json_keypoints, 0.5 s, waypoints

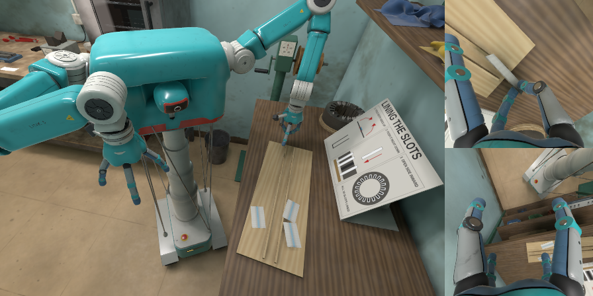R 401 -124 1185, 0 0 -100, 0 100 0, 126, tips 0 -73 123, 72 0 123, 0 72 123, -72 0 123. L 164 485 983, -6 3 -100, -65 -76 1, 2, tips 0 6 123, 98 0 106, 0 -9 123, -99 0 106. Base. Camera 767 -35 1605, -66 24 -71, 31 95 3
{"right": {"points": [401.7, -123.7, 1304.6, 401.4, -197.1, 1184.8, 401.3, -51.0, 1184.4], "thumb": [0.0, -72.6, 123.2], "index": [72.4, 0.0, 123.3], "middle": [0.0, 72.4, 123.3], "ring": [-72.4, 0.0, 123.3]}, "left": {"points": [170.4, 481.3, 1102.9, 156.5, 477.0, 983.2, 171.0, 493.8, 983.0], "thumb": [0.0, 6.1, 123.0], "index": [98.3, 0.0, 106.4], "middle": [0.0, -9.5, 122.7], "ring": [-98.6, 0.0, 105.9]}, "base": [0.0, 0.0, 0.000]}

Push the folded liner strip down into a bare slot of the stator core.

{"right": {"points": [402.1, -123.7, 1305.0, 401.8, -196.8, 1185.1, 401.8, -50.7, 1184.9], "thumb": [0.0, -72.5, 123.2], "index": [72.3, 0.0, 123.3], "middle": [0.0, 72.3, 123.3], "ring": [-72.3, 0.0, 123.3]}, "left": {"points": [167.5, 506.5, 1122.3, 150.9, 503.4, 1003.0, 165.8, 520.8, 1002.7], "thumb": [0.0, 12.4, 123.2], "index": [97.6, 0.0, 106.9], "middle": [0.0, -3.8, 122.2], "ring": [-97.8, 0.0, 105.9]}, "base": [0.0, 0.1, 0.000]}
